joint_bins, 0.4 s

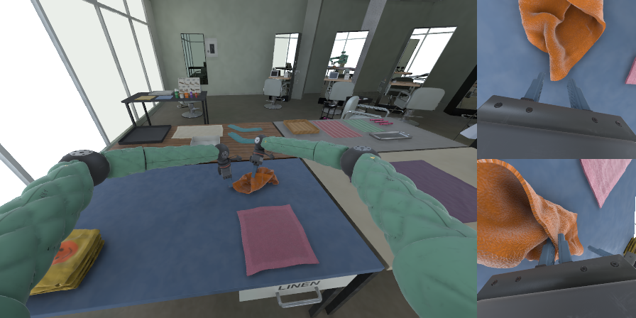R joints 80 31 -96 64 -62 93 -29, 879 -193 861, -50 29 -82, -71 41 58, 9. L joints 84 21 -101 83 92 -65 -30, 853 -51 851, 0 -21 -98, -100 1 0, 45. Torso joints 695. Base. Head -7 33. Camera 156 -13 1474, 83 -10 -55, -12 -99 0

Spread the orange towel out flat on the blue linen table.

128 127 128 126 128 129 127 13 126 127 128 127 127 129 128 103 128 128 128 128 128 128
